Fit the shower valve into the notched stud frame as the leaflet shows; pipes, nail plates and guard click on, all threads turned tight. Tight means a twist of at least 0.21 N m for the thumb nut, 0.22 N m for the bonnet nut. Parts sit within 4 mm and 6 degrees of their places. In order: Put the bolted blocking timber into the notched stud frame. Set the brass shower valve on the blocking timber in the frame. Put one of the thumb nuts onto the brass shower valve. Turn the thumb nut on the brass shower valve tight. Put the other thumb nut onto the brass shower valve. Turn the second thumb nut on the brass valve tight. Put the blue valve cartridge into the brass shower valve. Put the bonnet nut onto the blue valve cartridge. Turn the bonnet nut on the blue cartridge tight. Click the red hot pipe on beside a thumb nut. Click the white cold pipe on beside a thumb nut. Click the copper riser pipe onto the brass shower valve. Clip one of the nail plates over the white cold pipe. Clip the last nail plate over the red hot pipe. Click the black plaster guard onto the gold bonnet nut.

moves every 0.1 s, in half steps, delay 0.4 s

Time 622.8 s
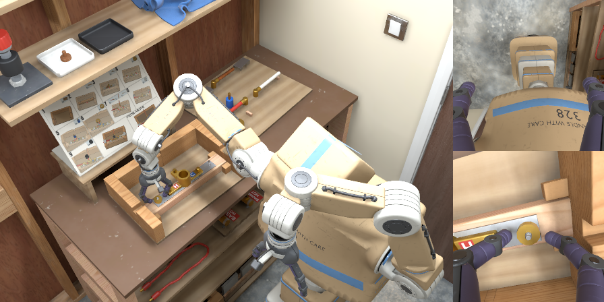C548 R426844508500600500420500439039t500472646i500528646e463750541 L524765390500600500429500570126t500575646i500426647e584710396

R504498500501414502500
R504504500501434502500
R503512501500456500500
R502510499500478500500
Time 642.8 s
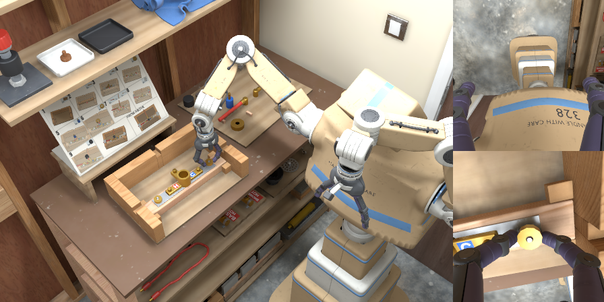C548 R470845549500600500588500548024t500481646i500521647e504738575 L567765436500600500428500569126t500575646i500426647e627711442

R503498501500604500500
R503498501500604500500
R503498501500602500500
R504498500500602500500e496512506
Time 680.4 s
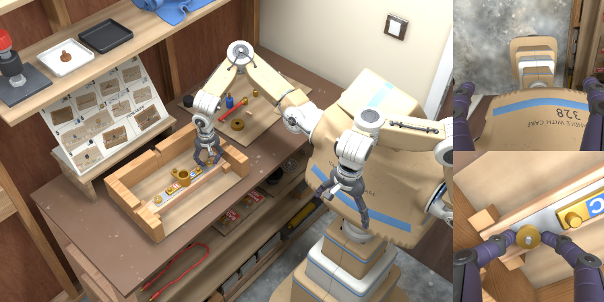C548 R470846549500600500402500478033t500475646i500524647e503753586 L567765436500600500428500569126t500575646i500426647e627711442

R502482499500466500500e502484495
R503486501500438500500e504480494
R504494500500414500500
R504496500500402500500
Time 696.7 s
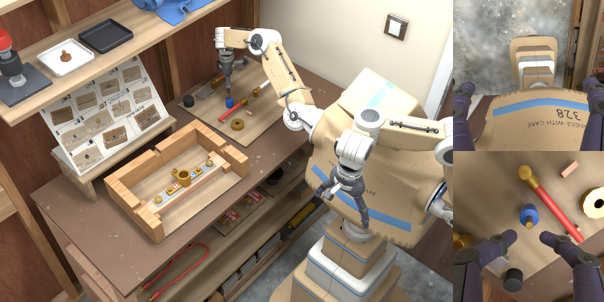C548 R488834643500600500506500400026t500478646i500521647e525748598 L567765436500600500428500569126t500575646i500426647e627711442

R502514499
hold
hold
hold
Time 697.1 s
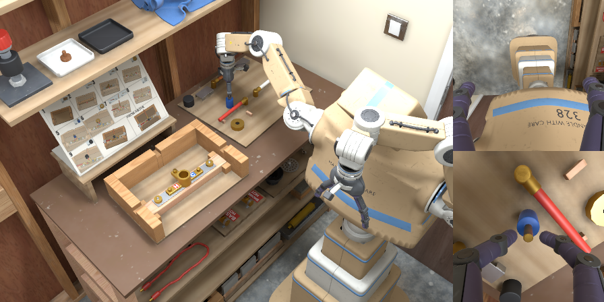C548 R489843643500600500506500400026t500478646i500521647e525752601 L567765436500600500428500569126t500575646i500426647e627711442

hold
hold
R504496498
hold
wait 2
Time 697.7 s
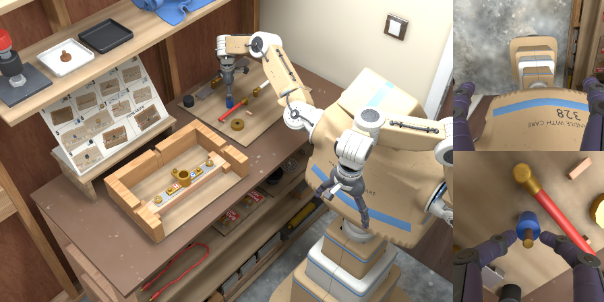C548 R489844643500600500506500400026t500478646i500521647e525753601 L567765436500600500428500569126t500575646i500426647e627711442

Rt500506500i500495500
R503496501
Rt500506500i500495500
Rt500506500i500495500
Rt500506500i500495500
Rt500506500i500495500
Rt500501500i500498500
Rt500504498i500494498
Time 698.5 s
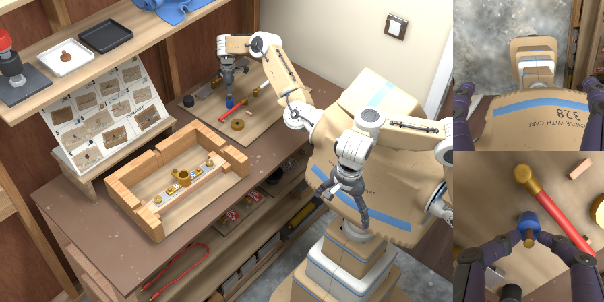C548 R489844643500600500506500400015t500484646i500516647e525753601 L567765436500600500428500569126t500575646i500426647e627711442

Rt500508496i500489495
Rt500511495i500485493
hold
Ri500485494
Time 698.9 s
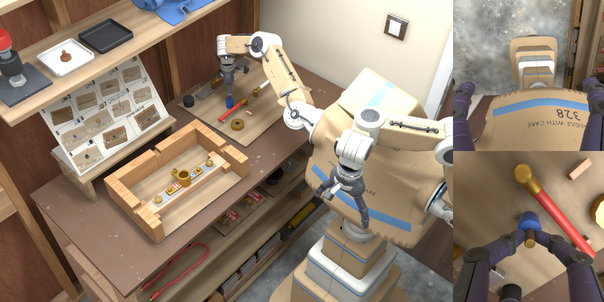C548 R489844643500600500506500400009t500488647i500514647e525753601 L567765436500600500428500569126t500575646i500426647e627711442

hold
hold
R500468491
R496440482
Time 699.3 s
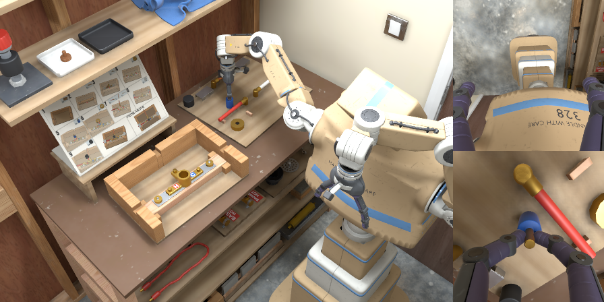C548 R489844643500600500506500400007t500489646i500513646e525753601 L567765436500600500428500569126t500575646i500426647e627711442

R489426461
R484428441498502501500
R477432425
R474440419498502501500
R471448412
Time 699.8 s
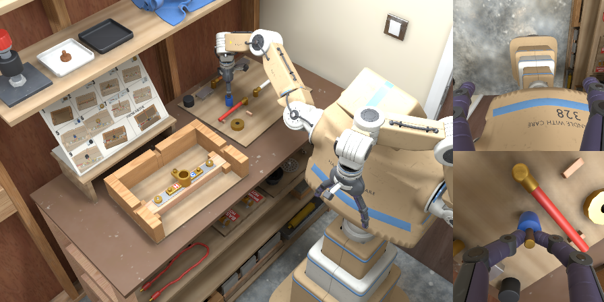C548 R488837640500600500506500400007t500489646i500512646e527746598 L567765436500600500428500569126t500575646i500426647e627711442

R469454409498502501500
R470464406497504499500
R469474404
R468484402498502501500
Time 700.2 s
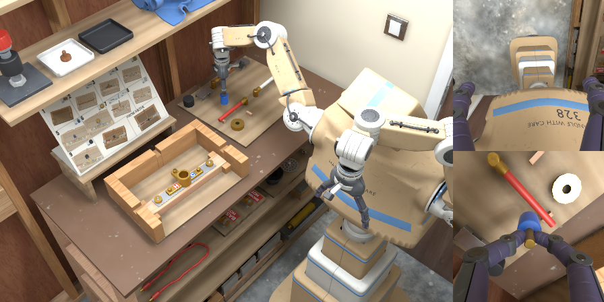C548 R483823625499600501505501400007t500489646i500512646e530735593 L567765436500600500428500569126t500575646i500426647e627711442

R468492402498502501500e478492481
R468494400498502501500
R468496400498502501500
R468496400498502501500
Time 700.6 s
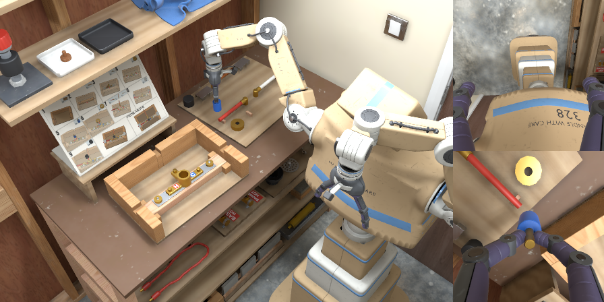C548 R476817604500600501503501400007t500489646i500512646e529731588 L567765436500600500428500569126t500575646i500426647e627711442

R468498400497504499500
R469496404
R468496402498502501500
R468496402
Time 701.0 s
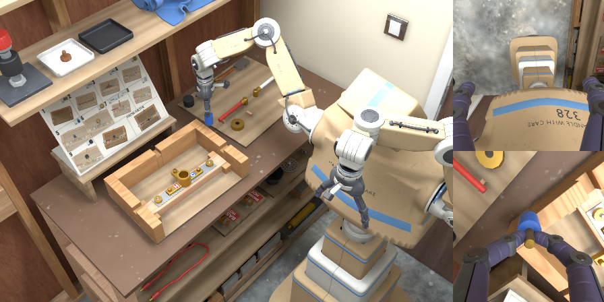C548 R468817583500600501502501400007t500489646i500512646e522730584 L567765436500600500428500569126t500575646i500426647e627711442

R468496400498502501500
R468496402
R467496403496504502500
R469496409
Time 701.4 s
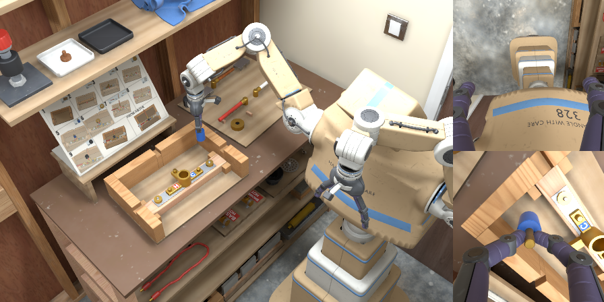C548 R461817562500600501500501400007t500489646i500512646e512731576 L567765436500600500428500569126t500575646i500426647e627711442

R473498418
R481506434
R487512453
R494508477499502503500
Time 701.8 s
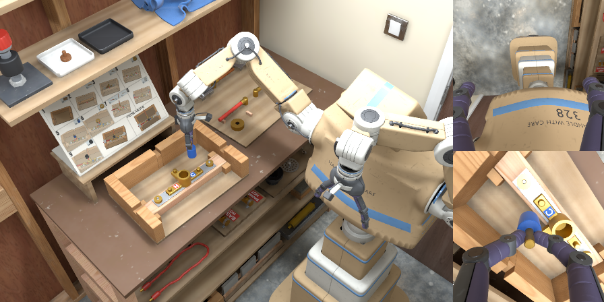C548 R454817541500600500498500400007t500489646i500512646e503731563 L567765436500600500428500569126t500575646i500426647e627711442

R499500494
R503496501498500501500
hold
hold
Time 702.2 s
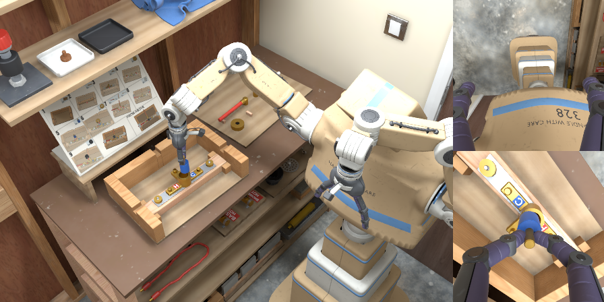C548 R450819528500600500497500400007t500489646i500512646e498732555 L567765436500600500428500569126t500575646i500426647e627711442

R500502500
R499508503499500503500
R499510503
R501510502
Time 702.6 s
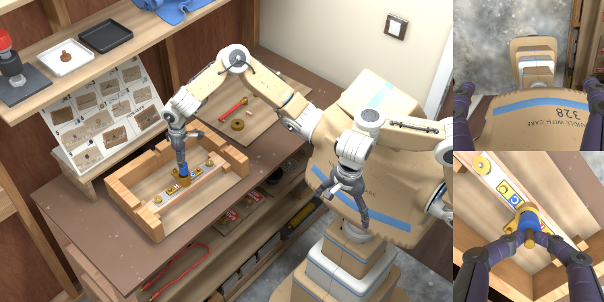C548 R450819528500600500497500400007t500489646i500512646e498733555 L567765436500600500428500569126t500575646i500426647e627711442

R504510500
R504512500
R504522500
R503532501502500499500
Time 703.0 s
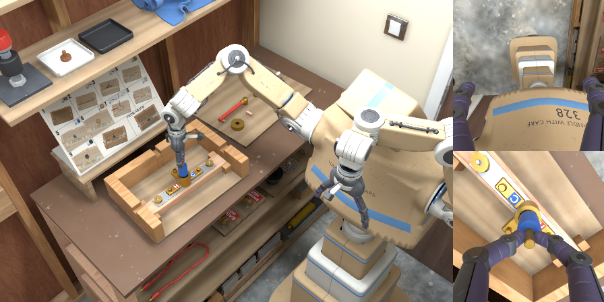C548 R449821528499600499497499400007t500489646i500512646e497734556 L567765436500600500428500569126t500575646i500426647e627711442

R503532501
R503528501
R504518500500500500500
R504510500
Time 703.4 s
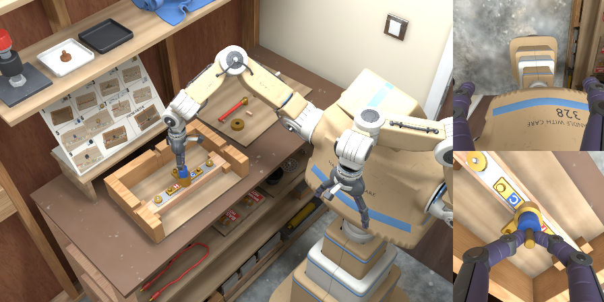C548 R449826528499600499497499400007t500489646i500512646e495737556 L567765436500600500428500569126t500575646i500426647e627711442

hold
hold
hold
Rt500505498i500492497
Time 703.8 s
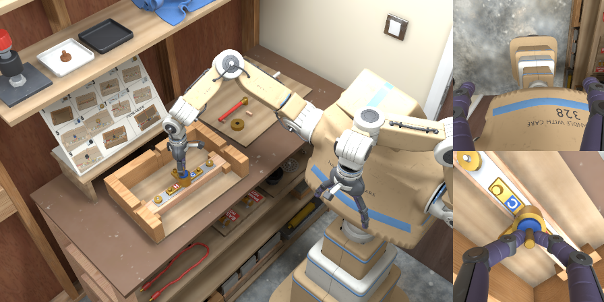C548 R449832529500600500497500400007t500489646i500512646e494739556 L567765436500600500428500569126t500575646i500426647e627711442

Rt500500499i500499500
Rt500498500i500502500
Rt500496500i500504500
Rt500493500i500507500
Rt500493500i500506500
Rt500496500i500503500
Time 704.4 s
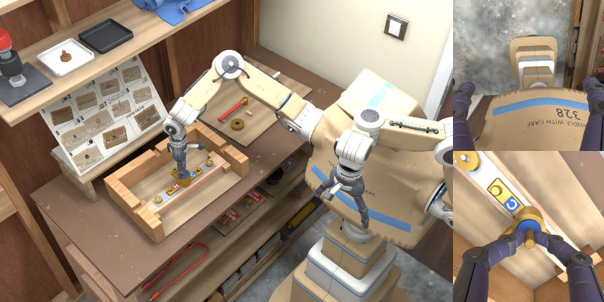C548 R449832529500600500497500400009t500488646i500513647e494739557 L567765436500600500428500569126t500575646i500426647e627711442

hold
hold
hold
R503470501t500488500i500511500
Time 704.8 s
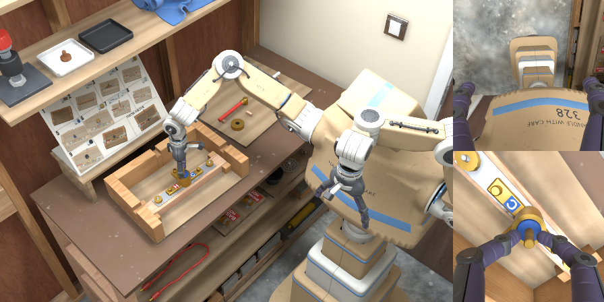C548 R449832529500600500497500400022t500481646i500519647e494739557 L567765436500600500428500569126t500575646i500426647e627711442

R503442501t500476500i500523500
R504434498i500522500
R504442498
R504466500
hold
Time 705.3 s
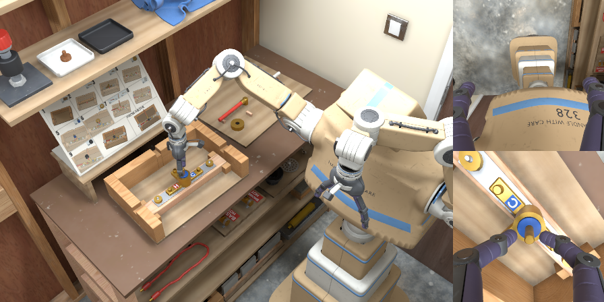C548 R449827529499600500497500400042t500470647i500528647e496736556 L567765436500600500428500569126t500575646i500426647e627711442

hold
hold
hold
B505502495
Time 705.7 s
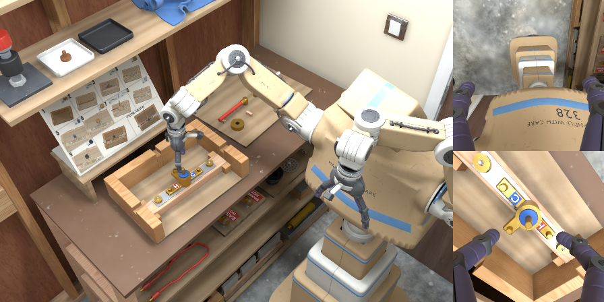C548 R449819529499600500497500400069t500457646i500542647e498733555 L567765436500600500428500569126t500575646i500426647e627711442

B514505488
B524508480
B533510473
B538511468
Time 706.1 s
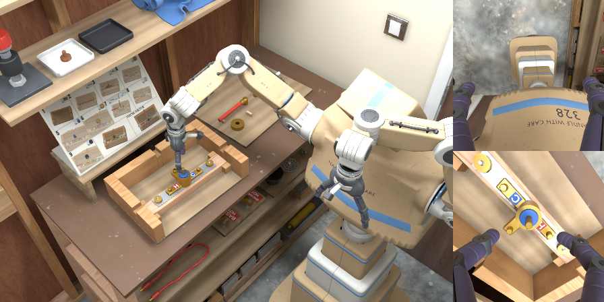C548 R449820529499600500496500400070t500457646i500543647e498733555 L567765436500600500428500569126t500575646i500426647e627711441

B541512466
B540512467
B535511471
B529509476
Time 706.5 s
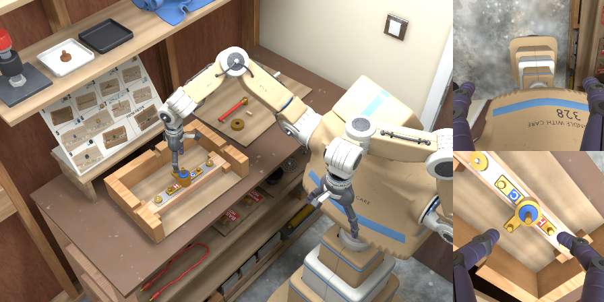C548 R446820528500600500489500401070t500457646i500543647e496733551 L556765426500600500433500574126t500575646i500426647e616711428

B519506484
B510503492
hold
hold
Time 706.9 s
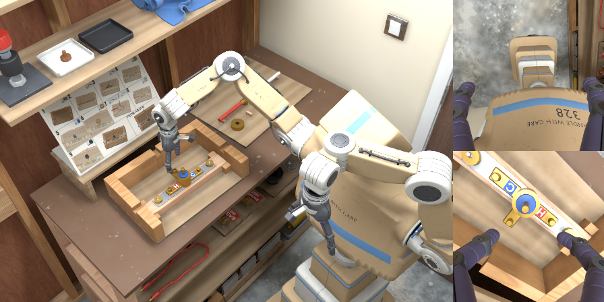C548 R442820528500600500481500402070t500457646i500543647e495733547 L543765417500600500440500580126t500575646i500426647e604711414

hold
hold
R519504522
R539510552500498500500
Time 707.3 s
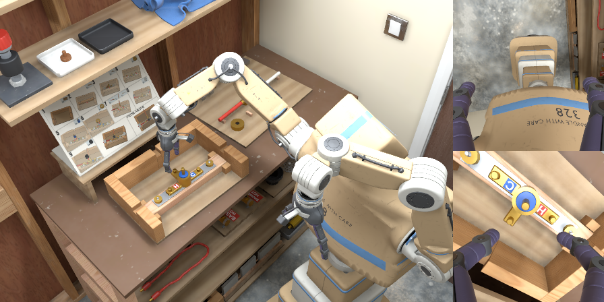C548 R442820529499600500479500402070t500456646i500543647e495733546 L541765417500600500441500581126t500575646i500426647e602711412

R554512574
R561514584500496500500
R563512585502496499500
R567510588502496499500
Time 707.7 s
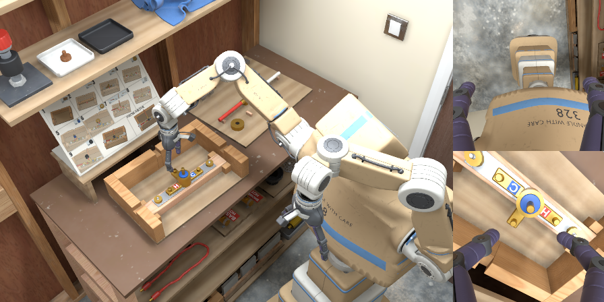C548 R445821534500600500480500402070t500456646i500543647e497734552 L541765416500600500441500581126t500575646i500426647e601711412

R568504590502496499500
R566500591e561494533 L504498500
R566498591502498499500
R565496589502496499500
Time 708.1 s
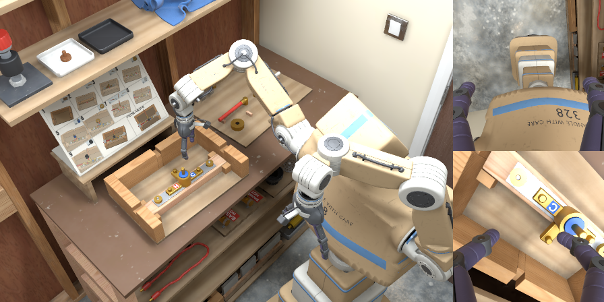C548 R457824552499600499482499402070t500456646i500543647e509736567 L541765416500600500441500581126t500575646i500426647e601711412

R565498589502496499500
R564500592502496499500
R565510589
R565520589502498499500
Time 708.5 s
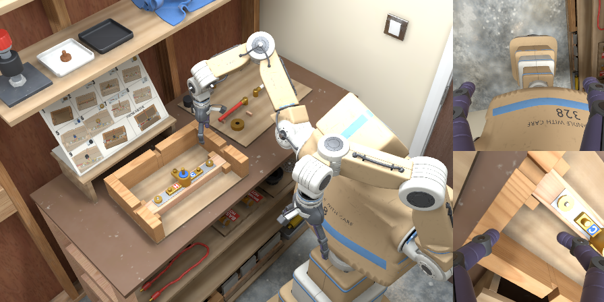C548 R471825572499600499485499401070t500456646i500543647e524735574 L541765416500600500441500581126t500575646i500426647e601711412

R561536584502496499500
R556546580
R549552570502498499500
R545552561
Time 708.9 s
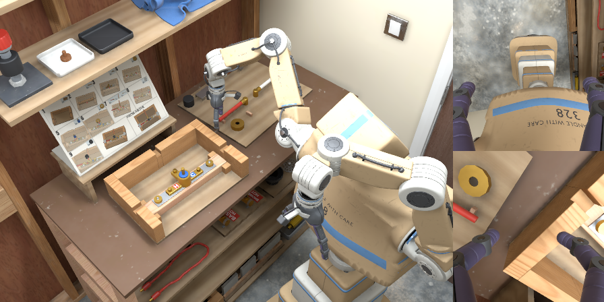C548 R484828591500600499487499401070t500456646i500543647e534736578 L541765416500600500441500581126t500575646i500426647e601711412

R535548548503498501500
R526542532
R514522516
R506504504502500499500
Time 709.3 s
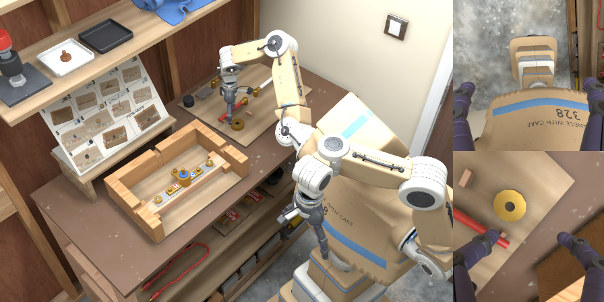C548 R494839607500600499489499401070t500456646i500543647e537742582 L541765416500600500441500581126t500575646i500426647e601711412

hold
hold
hold
hold
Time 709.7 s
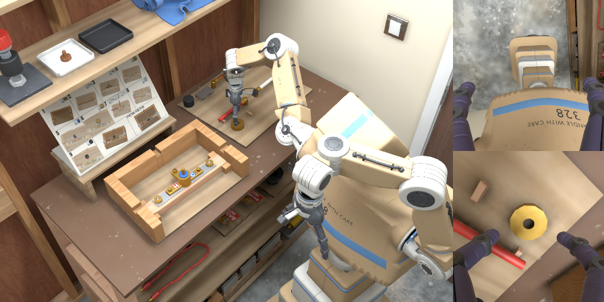C548 R497845612500600500490500401070t500456646i500543647e538745584 L541765416500600500441500581126t500575646i500426647e601711412

R501498497
hold
hold
R502496499
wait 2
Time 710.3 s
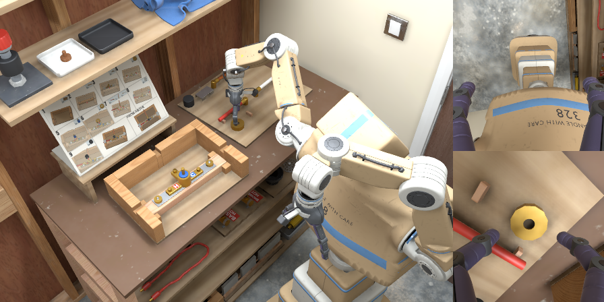C548 R497845611500600500490500401070t500456646i500543647e537745584 L541765416500600500441500581126t500575646i500426647e601711412

R504518500
R506540499
R504546498
R504540498
R502526499501498502500
R504514498
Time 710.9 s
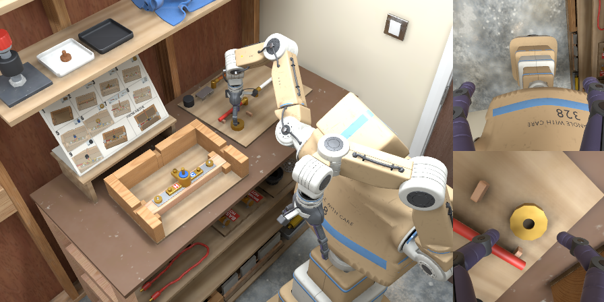C548 R497848611500600500490500401070t500456646i500543647e537748585 L541765416500600500441500581126t500575646i500426647e601711412

hold
R502498499
hold
hold
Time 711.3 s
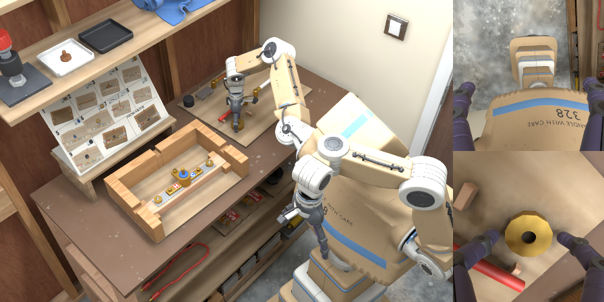C548 R497856611500600500491500400070t500456646i500543647e536752587 L541765416500600500441500581126t500575646i500426647e601711412

Rt500505500i500495500
hold
Rt500505500i500495500
Rt500505500i500495500
Rt500505500i500495500
Rt500505500i500495500
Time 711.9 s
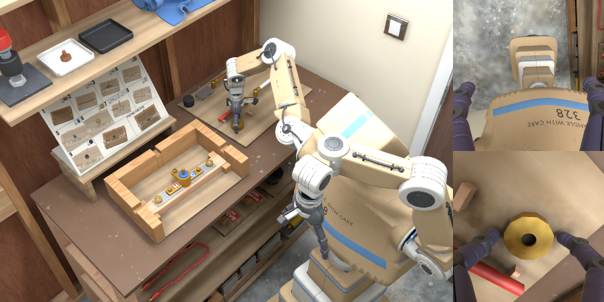C548 R497856611500600500491500400066t500459646i500541647e536752587 L541765416500600500441500581126t500575646i500426647e601711412

Rt500501500i500495500
Rt500508499i500488498
Rt500517496i500476494
Rt500524493i500467489
hold
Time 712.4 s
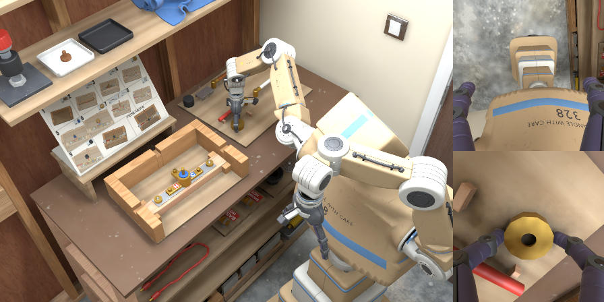C548 R497856611500600500491500400052t500465646i500534647e536752587 L541765416500600500441500581126t500575646i500426647e601711412

Rt500524493i500466488
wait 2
R499466494500496500500
R496436486500490500500
R490424474500478500500
R482426464500468500500
R477436460500462500500
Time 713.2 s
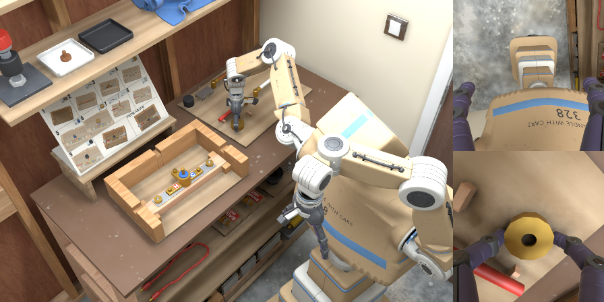C548 R497854611500600500492500400051t500467646i500534646e536750586 L541765416500600500441500581126t500575646i500426647e601711412

R477444460500462500500
R479452459497462499500
R479456459497462499500
R479460459498462501500
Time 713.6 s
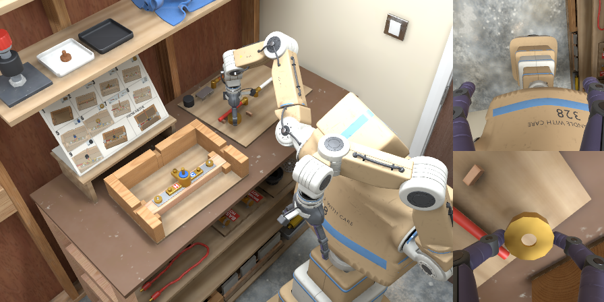C548 R493840604500600501513501401050t500467646i500534646e537740581 L541765416500600500441500581126t500575646i500426647e601711412

R479464459500462500500
R479470459500462500500
R479474459498462501500
R479480459498462501500
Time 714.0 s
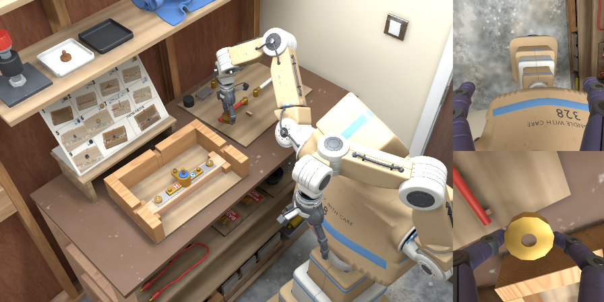C548 R488831596500600500540500408050t500467646i500534646e535733576 L541765416500600500441500581126t500575646i500426647e601711412

R479484459498462501500e487498495
R479488459500464500500e488512508
R479492459500462500500e486520513
R479494459498462501500e481512507
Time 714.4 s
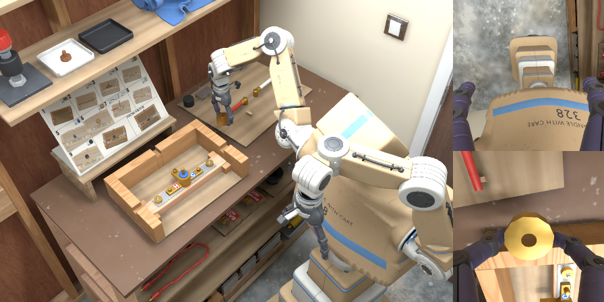C548 R483826587500600500564500423050t500467646i500534646e532729572 L541765416500600500441500581126t500575646i500426647e601711412

R479494459498462501500
R479494459500462500500
R479496459500462500500
R479496459500462500500
